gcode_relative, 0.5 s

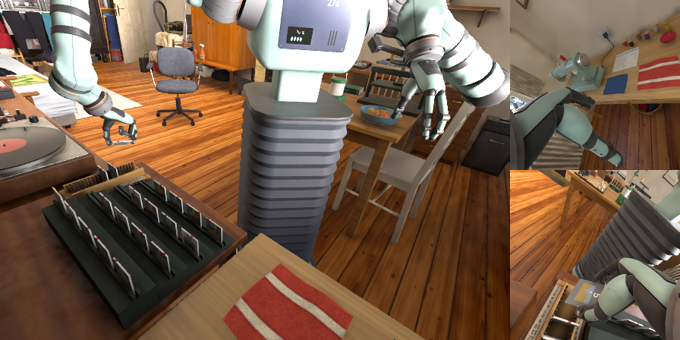R 118 -522 885, -9 -21 -97, -48 87 -14, 30, tips 12 10 105, 13 68 106, 5 38 53. L 389 113 1060, 0 0 -100, -100 0 0, 81, tips 13 10 103, 18 -89 104, 3 -90 105. Base. Camera 807 -256 1217, -84 15 -52, 13 99 7

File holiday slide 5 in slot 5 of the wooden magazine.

T1 G91 G1 X0.0 Y0.0 Z0.0 A0.0 B0.0 C0.0 S15.3
